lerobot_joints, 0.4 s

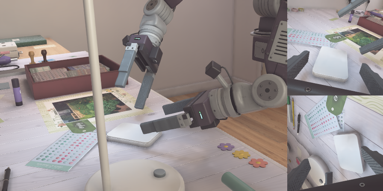R joints -2 49 87 79 26 -16, 641 -59 98, 55 44 -71, -55 -45 -70, 110. L joints 5 66 93 115 60 21, 612 35 59, 59 -73 -34, -78 -63 0, 110. Torso joints 576. Camera 929 702 358, -37 -88 -31, -91 41 -5
{"right_j1.pos": -1.6, "right_j2.pos": 49.4, "right_j3.pos": 87.1, "right_j4.pos": 79.2, "right_j5.pos": 25.7, "right_j6.pos": -16.5, "right_grip.pos": 100, "left_j1.pos": 5.5, "left_j2.pos": 65.7, "left_j3.pos": 92.7, "left_j4.pos": 114.6, "left_j5.pos": 59.5, "left_j6.pos": 20.8, "left_grip.pos": 100, "t1.pos": 576.4}

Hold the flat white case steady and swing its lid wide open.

{"right_j1.pos": -1.6, "right_j2.pos": 52.1, "right_j3.pos": 84.5, "right_j4.pos": 79.3, "right_j5.pos": 25.7, "right_j6.pos": -16.6, "right_grip.pos": 100, "left_j1.pos": 4.7, "left_j2.pos": 68.1, "left_j3.pos": 89.4, "left_j4.pos": 114.9, "left_j5.pos": 58.9, "left_j6.pos": 21.6, "left_grip.pos": 97, "t1.pos": 576.4}
